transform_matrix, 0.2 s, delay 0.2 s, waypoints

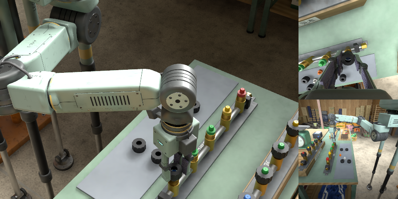R 671 -185 112, 0 0 -100, -27 -96 0, 33. Camera 985 -719 916, -42 59 -69, 82 58 0
matrix: 0.962 -0.273 -0.001 0.671 -0.273 -0.962 0.005 -0.185 -0.003 -0.004 -1.000 0.112; gripper: 0.033

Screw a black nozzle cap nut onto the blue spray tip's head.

matrix: 0.962 -0.273 0.000 0.671 -0.273 -0.962 0.005 -0.185 -0.002 -0.005 -1.000 0.096; gripper: 0.027
